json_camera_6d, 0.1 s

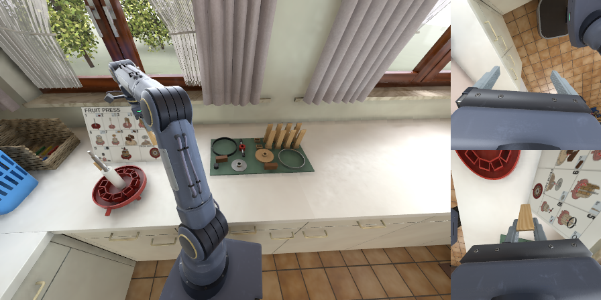R -337 -106 664, 0 70 72, -39 -66 64, 27. L -496 319 79, 1 69 72, 92 28 -27, 110. Base. Head -82 46. Camera 663, 0 -69 -72
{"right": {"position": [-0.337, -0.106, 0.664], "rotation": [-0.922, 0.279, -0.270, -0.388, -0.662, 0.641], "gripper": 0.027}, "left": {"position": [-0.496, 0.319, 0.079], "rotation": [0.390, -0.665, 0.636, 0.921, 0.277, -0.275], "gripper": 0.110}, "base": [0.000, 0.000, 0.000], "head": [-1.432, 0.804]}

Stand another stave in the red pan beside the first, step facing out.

{"right": {"position": [-0.383, -0.079, 0.651], "rotation": [-0.658, 0.538, -0.527, -0.753, -0.476, 0.455], "gripper": 0.000}, "left": {"position": [-0.495, 0.319, 0.078], "rotation": [0.390, -0.666, 0.636, 0.921, 0.277, -0.275], "gripper": 0.110}, "base": [0.000, 0.000, 0.000], "head": [-1.430, 0.804]}
